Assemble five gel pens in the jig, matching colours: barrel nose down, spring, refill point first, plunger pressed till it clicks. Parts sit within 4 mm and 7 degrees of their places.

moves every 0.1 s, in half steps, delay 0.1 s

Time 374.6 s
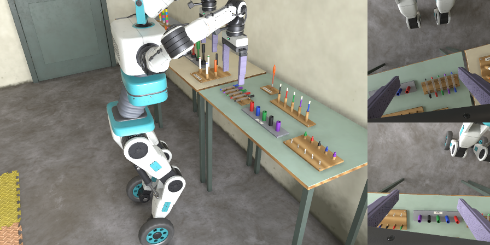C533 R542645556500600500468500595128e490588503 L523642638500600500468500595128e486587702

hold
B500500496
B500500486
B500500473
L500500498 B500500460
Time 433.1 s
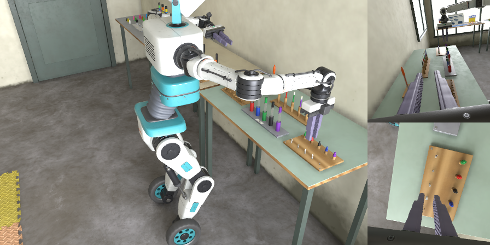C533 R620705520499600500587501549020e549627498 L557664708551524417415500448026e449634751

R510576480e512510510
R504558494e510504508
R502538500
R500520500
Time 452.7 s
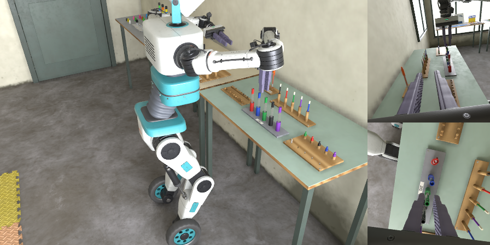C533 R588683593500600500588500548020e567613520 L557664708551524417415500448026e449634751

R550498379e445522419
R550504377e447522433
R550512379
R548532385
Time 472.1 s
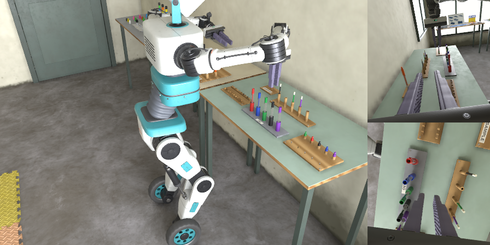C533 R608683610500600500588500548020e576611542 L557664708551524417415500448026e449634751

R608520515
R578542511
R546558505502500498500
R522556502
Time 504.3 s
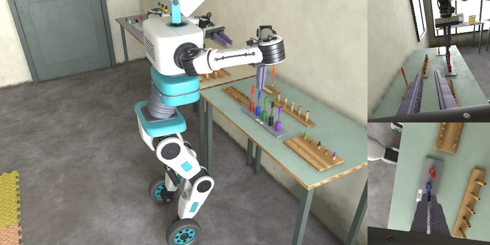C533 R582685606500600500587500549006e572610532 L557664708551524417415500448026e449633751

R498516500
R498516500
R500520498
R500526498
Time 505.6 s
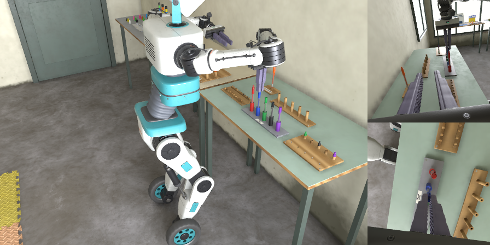C533 R582687606500600501588500548006e572611532 L557664708551524417415500448026e449634751

hold
hold
hold
hold
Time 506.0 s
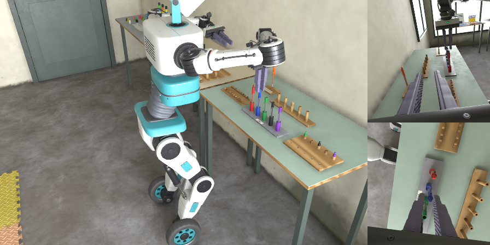C533 R582687606500600500588500548020e572611532 L557664708551524417415500448026e449633751

R500496500
R500474500
R504450496
R522442472
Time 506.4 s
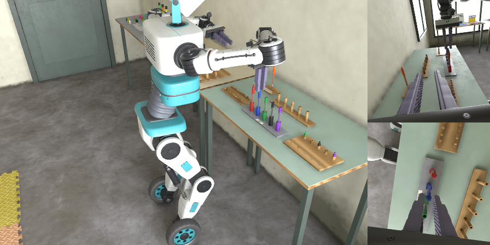C533 R582683606500600500588500548020e572609531 L557664708551524417415500448026e449633751

R543446445e475486460
R563466421
R575488407
R579504401
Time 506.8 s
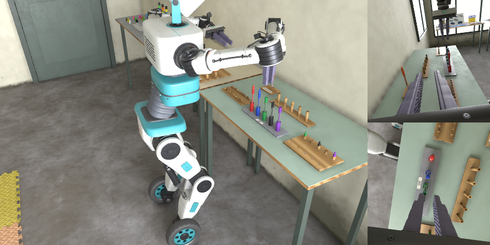C533 R595674590500600501588500548020e566610520 L556664708551524417415500448026e449634751

R579514401
R579526403e482518468
R577540405
R571558413
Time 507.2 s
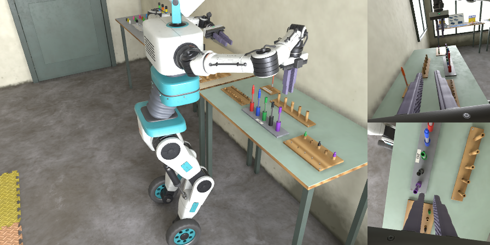C533 R612679569499600501588500548020e562614513 L557664708551524417415500448026e449633751

R561578423
R549596439
R537608455
R524606474e510528508
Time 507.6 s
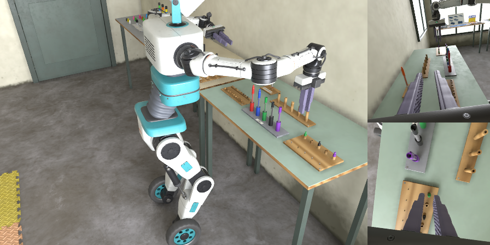C533 R622696556499600501588501548020e562622512 L557664708551524417415500448026e449633751

R510592490e510520510
R504566498
R502544500
R500520502
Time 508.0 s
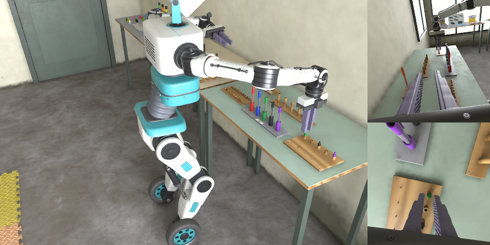C533 R625713553500600500588500548020e564626513 L557664708551524417415500448026e449634751

R500506502
hold
hold
R500500500500500500480
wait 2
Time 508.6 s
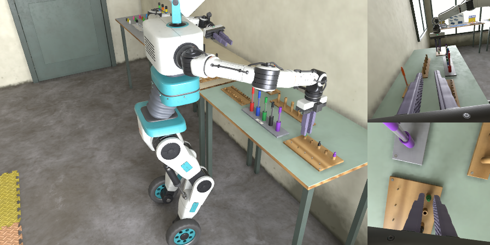C533 R625715553500600500588500548020e564627513 L557664708551524417415500448026e449634751

hold
hold
hold
R500486500
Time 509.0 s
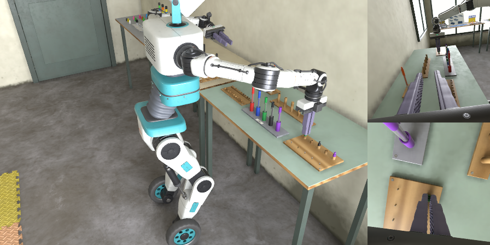C533 R625715553500600500588500548006e564627513 L557664708551524417415500448026e449634751

R498462502
R494432508
R486406516
R472394530
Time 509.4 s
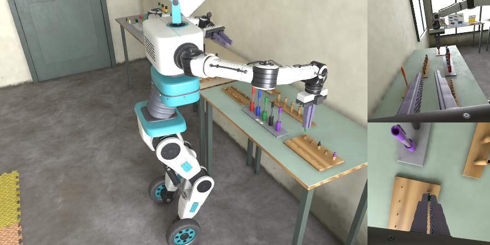C533 R623701555501600501588499548006e562623511 L557664708551524417415500448026e449634751

R457400547e492460498
R443414563e496466502
R433432575e502476508
R425452583e508478516
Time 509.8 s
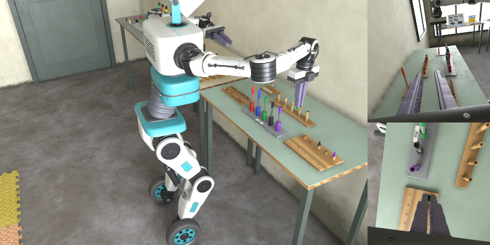C533 R611682568501600500588499548006e561616511 L557664708551524417415500448026e449634751

R421468589e512478522
R421480589e516476530
R423488585
R435496573
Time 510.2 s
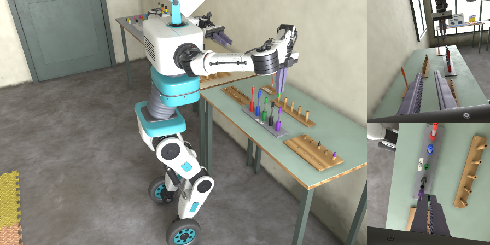C533 R594676587501600500588500548006e565611518 L557664708551524417415500448026e449634751

R455500553
R474502530
R490500512
R498500502
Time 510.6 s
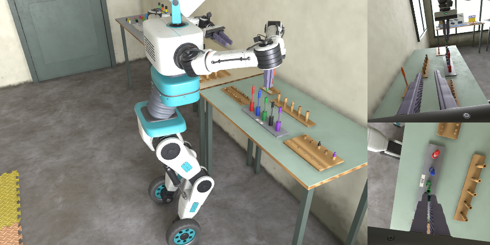C533 R587676594500600500588500548006e567609522 L557664708551524417415500448026e449634751

hold
hold
R500512500
R500526500
R502532498
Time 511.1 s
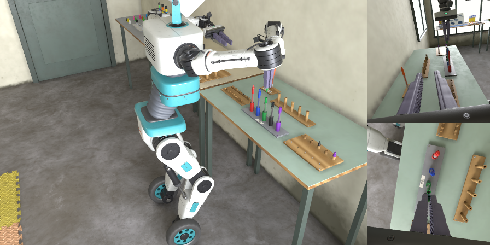C533 R587678594500600500588500548006e567610522 L557664708551524417415500448026e449634751

R500530498
R500524500
R500520502
R500516500
